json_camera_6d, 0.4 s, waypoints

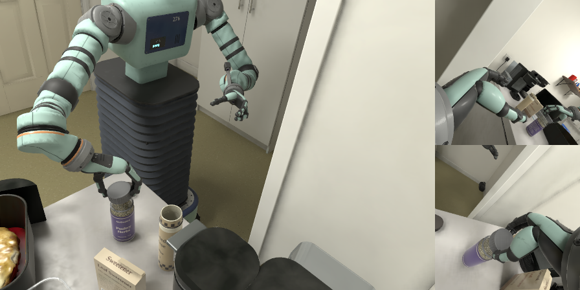R -209 98 710, 3 79 62, 98 -13 12, 44, tips 13 9 105, 18 66 105, 3 65 105. L 24 -102 949, -61 42 -68, -79 -44 43, 74, tips 13 4 104, 18 -82 105, 3 -83 105. Camera 1526, 12 -80 -59
{"right": {"position": [-0.209, 0.098, 0.710], "rotation": [-0.176, -0.604, 0.777, 0.984, -0.129, 0.123], "gripper": 0.044, "thumb": [0.013, 0.009, 0.105], "index": [0.018, 0.066, 0.105], "middle": [0.003, 0.065, 0.105]}, "left": {"position": [0.024, -0.102, 0.949], "rotation": [0.118, -0.795, -0.596, -0.785, -0.442, 0.434], "gripper": 0.074, "thumb": [0.013, 0.004, 0.104], "index": [0.018, -0.082, 0.105], "middle": [0.003, -0.083, 0.105]}}

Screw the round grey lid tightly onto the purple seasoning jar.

{"right": {"position": [-0.208, 0.101, 0.714], "rotation": [-0.176, -0.604, 0.777, 0.984, -0.129, 0.122], "gripper": 0.029, "thumb": [0.014, 0.029, 0.102], "index": [0.017, 0.052, 0.103], "middle": [0.004, 0.057, 0.104]}, "left": {"position": [0.024, -0.103, 0.949], "rotation": [0.118, -0.794, -0.596, -0.785, -0.442, 0.434], "gripper": 0.074, "thumb": [0.013, 0.004, 0.104], "index": [0.018, -0.083, 0.105], "middle": [0.003, -0.082, 0.105]}}
